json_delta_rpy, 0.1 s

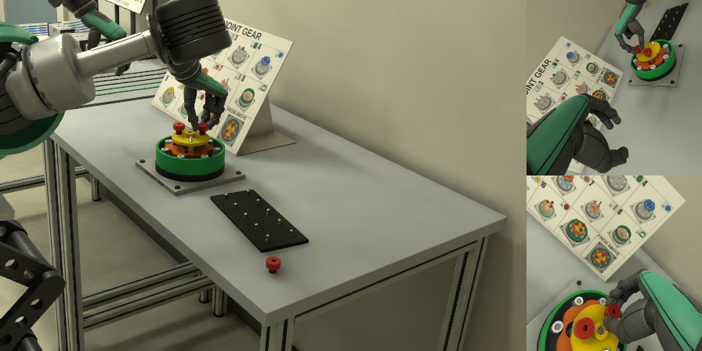R 519 -16 961, -1 1 -100, 99 16 -1, 16, tips 14 32 124, 23 60 125, 5 64 126, -10 43 56, -22 42 51. L 431 263 1022, 0 0 -100, -74 67 0, 36, tips 15 -21 125, 24 -72 126, 6 -72 125, -10 -40 66, -21 -39 59. Base. Camera -218 -1182 1469, 56 71 -41, 80 -59 7

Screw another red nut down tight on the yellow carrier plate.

{"right": {"position": {"x": 0.1, "y": -0.3, "z": -0.1}, "rotation": {"roll": -0.2, "pitch": -0.1, "yaw": -11.6}, "grip": 0.01}}
